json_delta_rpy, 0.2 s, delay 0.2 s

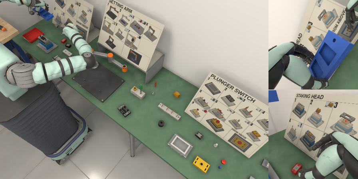R 474 81 163, -26 66 -70, 93 36 0, 35, tips 13 7 104, 13 72 105, 5 37 62. L 433 201 285, 3 33 -94, -100 4 -1, 48, tips 13 -8 105, 18 -68 105, 3 -69 105. Base. Camera -50 -980 1089, 41 34 -85, 63 -78 0

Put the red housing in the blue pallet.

{"right": {"position": {"x": -0.2, "y": 19.5, "z": -30.3}, "grip": 0.44}, "left": {"position": {"x": 0.0, "y": 0.6, "z": 0.2}, "grip": 0.41}}
